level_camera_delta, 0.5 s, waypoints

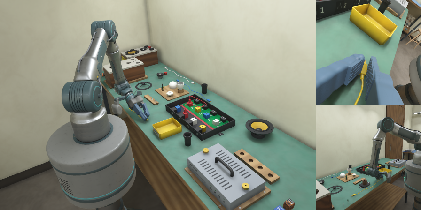R -146 759 1136, 55 52 -65, -67 -19 -72, 9. Base. Camera 784, -5 51 86, 100 10 0

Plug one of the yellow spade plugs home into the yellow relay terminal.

R474426554512501512491 B500500500
